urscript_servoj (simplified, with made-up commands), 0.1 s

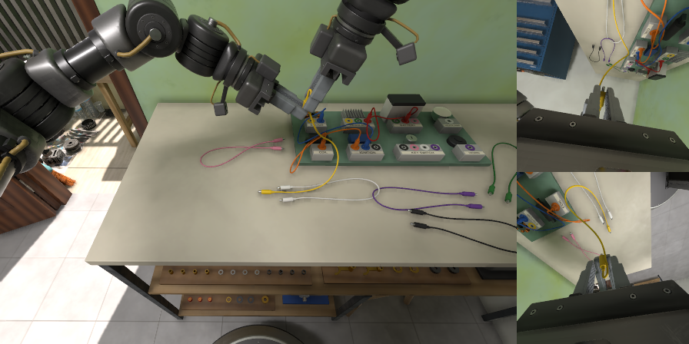R joints 128 24 -107 101 -61 34 96, 520 -97 278, 5 31 -95, -98 17 0, 29. L joints 87 19 -69 92 -54 22 73, 524 -80 251, -15 -85 -50, 99 -17 0, 11. Torso joints 644. Base. Camera 127 1 535, 64 0 -77, 0 -100 0
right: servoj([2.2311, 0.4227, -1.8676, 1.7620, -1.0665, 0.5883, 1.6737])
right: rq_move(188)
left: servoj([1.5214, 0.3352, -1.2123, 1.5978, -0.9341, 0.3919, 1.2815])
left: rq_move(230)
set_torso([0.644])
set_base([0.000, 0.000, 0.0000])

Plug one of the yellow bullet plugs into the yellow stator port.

right: servoj([2.2244, 0.4205, -1.8627, 1.7664, -1.0620, 0.5773, 1.6823])
right: rq_move(200)
left: rq_move(255)
